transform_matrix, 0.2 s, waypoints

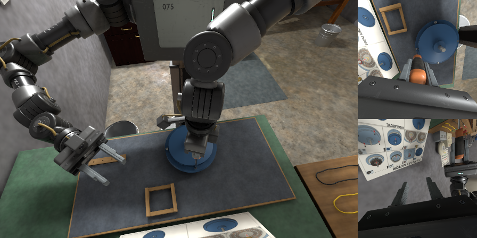R 601 -167 275, 47 88 -6, -88 47 0, 46. L 509 34 212, 0 0 -100, -98 22 0, 29. Base. Camera 736 9 672, -58 -6 -81, -5 100 -4
right matrix: -0.032 -0.882 0.470 0.601 -0.053 0.471 0.881 -0.167 -0.998 0.004 -0.062 0.275; gripper: 0.046
left matrix: -0.220 -0.975 0.001 0.509 -0.975 0.220 0.003 0.034 -0.004 0.000 -1.000 0.212; gripper: 0.029
base: 0.000 0.000 0.000

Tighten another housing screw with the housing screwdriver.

right matrix: -0.032 -0.882 0.470 0.601 -0.053 0.471 0.880 -0.167 -0.998 0.004 -0.062 0.275
left matrix: -0.692 -0.722 0.003 0.510 -0.722 0.692 0.002 0.034 -0.004 -0.001 -1.000 0.208; gripper: 0.000
